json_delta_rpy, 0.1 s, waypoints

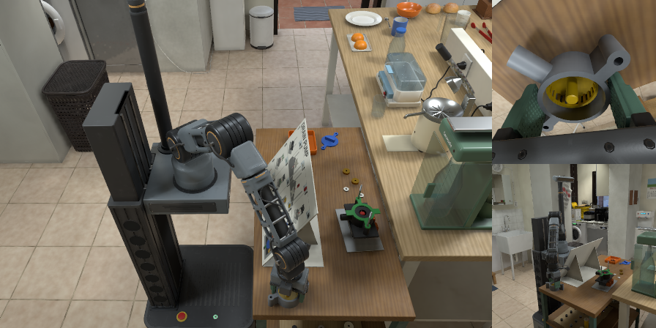R 370 -399 917, 1 0 -100, 95 -32 1, 71. Base. Camera 301 -969 1964, -4 72 -69, 100 2 -4

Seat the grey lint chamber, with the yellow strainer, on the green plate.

{"arm": {"position": {"x": 5.3, "y": -0.8, "z": 20.9}, "rotation": {"roll": 0.0, "pitch": 0.1, "yaw": 0.5}, "grip": 0.65}}
